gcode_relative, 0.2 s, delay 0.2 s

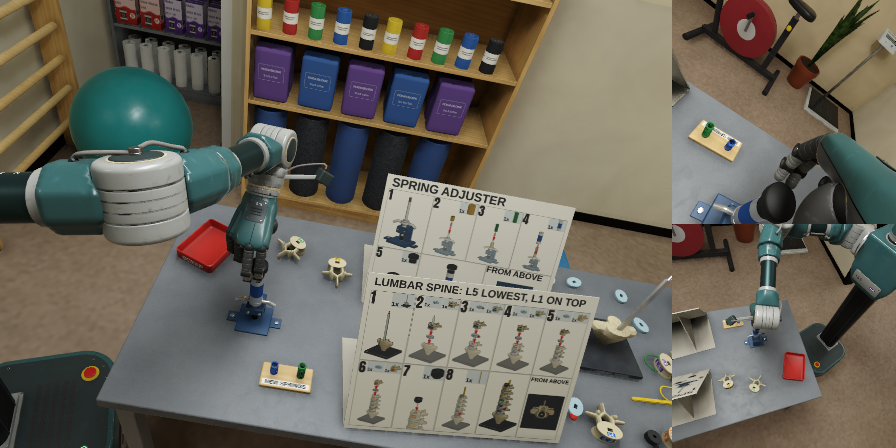R 550 -134 179, 1 1 -100, -44 -90 -1, 42, tips 15 18 124, 24 75 126, 7 75 125, -10 41 66, -21 40 59. Base. Camera 426 -710 846, 31 67 -67, 95 -27 16

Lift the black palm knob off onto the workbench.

G91 G1 X-0.3 Y-0.1 Z0.1 A0.0 B0.0 C-23.2 S42.0
